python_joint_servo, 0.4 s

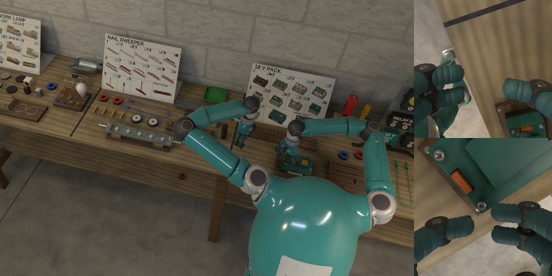R joints 120 25 -80 102 -79 82 47, 346 98 91, 0 0 -100, -58 -82 0, 14, tips 0 -16 130, 12 15 130, -12 15 130. L joints 132 102 -96 132 -67 89 33, 345 303 172, 0 0 -100, 93 -36 0, 33, tips 0 26 129, 12 -24 131, -12 -24 131. Torso joints 437. Base. Camera -786 299 1485, 64 10 -76, 22 -97 6
right.servo_j([2.103, 0.434, -1.398, 1.783, -1.377, 1.439, 0.825])
right.gripper.move(0.014)
right.move_thumb(0.000, -0.016, 0.130)
right.move_index(0.012, 0.015, 0.130)
right.move_middle(-0.012, 0.015, 0.130)
left.servo_j([2.303, 1.785, -1.681, 2.295, -1.174, 1.545, 0.573])
left.gripper.move(0.033)
left.move_thumb(0.000, 0.026, 0.129)
left.move_index(0.012, -0.024, 0.131)
left.move_middle(-0.012, -0.024, 0.131)
torso.move(0.437)
base.move(0.000, 0.000, 0.000)

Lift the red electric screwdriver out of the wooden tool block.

right.servo_j([2.150, 0.453, -1.347, 1.764, -1.314, 1.491, 0.807])
right.move_thumb(0.000, -0.017, 0.130)
right.move_middle(-0.012, 0.014, 0.130)
left.gripper.move(0.034)
